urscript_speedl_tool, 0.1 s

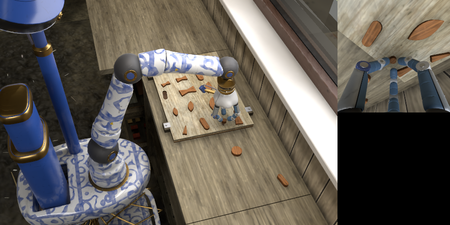R 210 1093 949, 7 100 2, 83 -7 56, 22, tips 0 -19 146, 17 10 146, -16 9 146. Base. Camera 1943, 0 75 66, 100 0 0

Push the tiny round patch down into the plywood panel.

speedl(in_tool([0.000, 0.000, -0.005, 0.04, 0.02, 0.00]), a=5)
rq_move(224)
set_thumb([0.000, 0.026, -0.001])
set_index([-0.017, -0.012, 0.000])
set_middle([0.021, -0.011, 0.000])
set_base([0.000, 0.000, 0.00])
